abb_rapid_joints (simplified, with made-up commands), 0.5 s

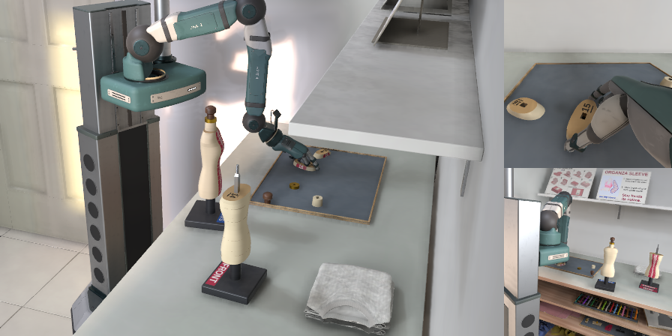R joints -39 63 119 -53 52, 440 356 21, 0 61 -79, 100 0 0, 58, tips 15 -3 125, 15 96 126, 6 44 69. Torso joints 730. Base. Camera 1542 -1178 861, -60 68 -42, 74 67 3
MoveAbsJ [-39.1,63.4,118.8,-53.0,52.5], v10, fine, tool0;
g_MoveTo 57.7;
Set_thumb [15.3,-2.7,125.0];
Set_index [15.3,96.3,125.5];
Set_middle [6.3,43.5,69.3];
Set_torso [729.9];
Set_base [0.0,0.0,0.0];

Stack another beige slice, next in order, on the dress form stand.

MoveAbsJ [-39.0,70.8,118.2,-70.2,65.6], v150, fine, tool0;
g_MoveTo 42.6;
Set_thumb [15.7,3.4,126.1];
Set_index [15.3,89.6,126.6];
Set_middle [6.4,43.6,63.9];
